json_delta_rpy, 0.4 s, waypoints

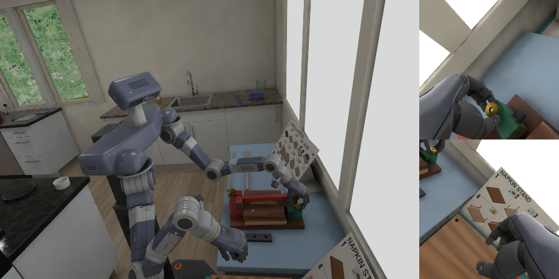R 414 -358 242, 0 0 -100, 99 17 0, 18, tips 15 24 125, 16 69 125, 7 44 74, -10 40 66, -22 39 59. L 675 24 96, 0 0 -100, -97 26 0, 15, tips 18 -33 124, 23 -65 125, 5 -61 124, -10 -43 55, -22 -42 51. Base. Camera 487 -847 887, -18 88 -43, 98 13 -13

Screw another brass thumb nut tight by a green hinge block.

{"right": {"position": {"x": 0.1, "y": -0.3, "z": -0.1}, "grip": 0.18, "thumb": {"thumb_x": 0.2, "thumb_y": -0.8, "thumb_z": 0.0}, "index": {"index_x": -0.1, "index_y": -0.2, "index_z": 0.0}, "middle": {"middle_x": 0.0, "middle_y": 0.1, "middle_z": 0.1}, "ring": {"ring_x": 0.0, "ring_y": -0.1, "ring_z": 0.0}, "little": {"little_x": 0.2, "little_y": 0.0, "little_z": 0.0}}, "left": {"position": {"x": 0.6, "y": -2.2, "z": 2.0}, "rotation": {"roll": -0.2, "pitch": -0.2, "yaw": -1.1}, "grip": 0.19, "thumb": {"thumb_x": 0.4, "thumb_y": 2.6, "thumb_z": 0.2}, "index": {"index_x": 0.0, "index_y": -2.0, "index_z": 0.1}, "middle": {"middle_x": 0.1, "middle_y": -2.8, "middle_z": 0.3}, "ring": {"ring_x": -0.1, "ring_y": -0.3, "ring_z": -0.2}, "little": {"little_x": 0.4, "little_y": 0.0, "little_z": 0.0}}}
